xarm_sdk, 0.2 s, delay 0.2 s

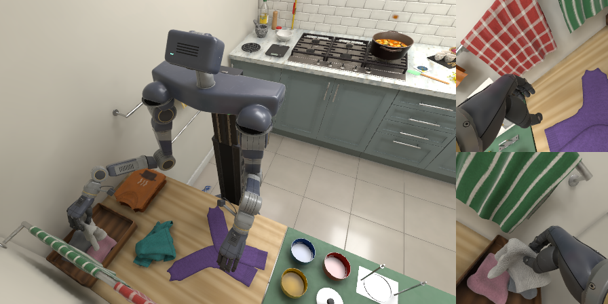R 574 -372 978, 43 0 -91, 91 0 43, 5, tips 19 34 124, 21 55 126, 5 54 126, -13 48 121, -28 49 110. L 429 252 1002, 18 -2 -98, -98 8 -18, 47, tips 15 -16 125, 21 -78 125, 4 -78 125, -13 -78 122, -28 -80 109. Base. Camera 650 420 1899, -58 -33 -75, -44 90 -6
right.set_servo_cartesian([574.5, -372.2, 978.0, 154.8, -0.2, 89.9])
right.set_gripper_position(46)
right.move_thumb(19.4, 34.4, 124.4)
right.move_index(21.5, 55.3, 126.1)
right.move_middle(4.5, 53.9, 126.2)
right.move_ring(-12.8, 47.7, 121.3)
right.move_little(-28.1, 49.4, 109.6)
left.set_servo_cartesian([429.2, 252.1, 1002.5, -169.6, -0.3, -94.7])
left.set_gripper_position(418)
left.move_thumb(14.8, -15.5, 124.7)
left.move_index(21.1, -77.7, 125.5)
left.move_middle(4.3, -77.8, 125.4)
left.move_ring(-12.7, -78.3, 121.8)
left.move_little(-27.7, -80.3, 109.0)
base.move(0.0, 0.0, 0.0)

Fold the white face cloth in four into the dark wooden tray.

right.set_servo_cartesian([580.7, -371.5, 974.6, 151.7, -0.4, 90.4])
right.set_gripper_position(4)
right.move_thumb(17.6, 56.6, 116.0)
right.move_index(20.0, 40.6, 120.1)
right.move_middle(4.8, 45.7, 122.1)
right.move_ring(-12.6, 47.6, 121.2)
right.move_little(-28.0, 49.5, 109.6)
left.set_servo_cartesian([429.3, 252.1, 1002.5, -169.6, -0.4, -94.7])
left.set_gripper_position(417)
left.move_thumb(14.8, -14.8, 124.5)
left.move_index(21.1, -78.0, 125.3)
left.move_middle(4.3, -77.9, 125.3)
left.move_ring(-12.3, -77.6, 121.2)
left.move_little(-28.3, -79.7, 109.5)
